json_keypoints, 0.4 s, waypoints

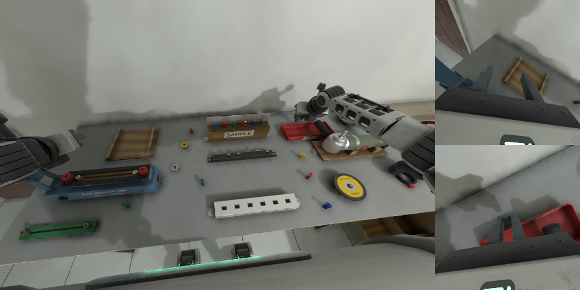R 604 -451 53, 50 -11 -86, -21 -98 0, 17. L 427 398 193, 74 35 -57, 42 -91 0, 60. Base. Head -6 52. Camera 115 -8 516, 61 -6 -79, -10 -99 0
{"right": {"points": [543.7, -437.9, 155.5, 608.0, -433.2, 52.6, 600.3, -469.3, 52.7]}, "left": {"points": [337.2, 356.2, 261.0, 443.5, 361.2, 192.5, 409.7, 434.0, 192.5]}, "base": [0.0, 0.0, 0.000], "head": [-0.104, 0.908]}

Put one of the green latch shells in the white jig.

{"right": {"points": [454.0, -336.7, 198.1, 516.1, -329.6, 95.2, 515.4, -349.6, 95.3]}, "left": {"points": [336.9, 356.1, 261.1, 443.2, 361.1, 192.7, 409.5, 433.8, 192.6]}, "base": [-0.1, 0.0, 0.000]}
